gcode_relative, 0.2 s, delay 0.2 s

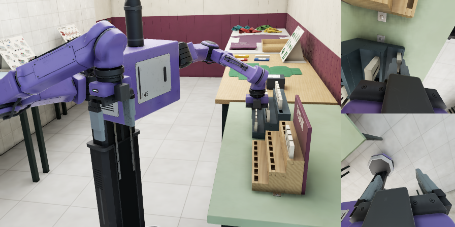R 328 -408 330, 0 0 -100, 0 -100 0, 94. L 356 420 69, 1 1 -100, -92 -40 -1, 11. Base. Camera 908 -959 648, -56 75 -34, 81 58 -4

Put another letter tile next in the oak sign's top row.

T2 G91 G1 X0.6 Y-0.6 Z19.1 A0.0 B0.0 C0.0 S0.0
